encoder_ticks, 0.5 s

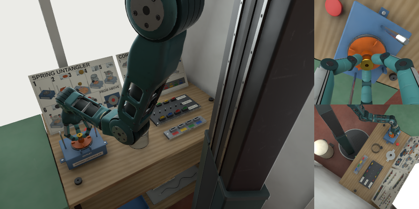R joints 35 12 82 -21 -60 -147, 414 -277 108, 0 0 -100, -45 89 0, 20, tips 0 -18 153, 16 9 152, -16 9 152. Torso joints 823. Base. Camera 107 386 759, -3 -80 -60, -100 4 0
2446,2188,2986,1809,1364,378,20,0,-18,153,16,9,152,-16,9,152,823,0,0,2048

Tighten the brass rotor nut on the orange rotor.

2393,2340,2749,1600,988,1110,5,0,-2,145,-1,-1,142,0,0,142,823,0,0,2048
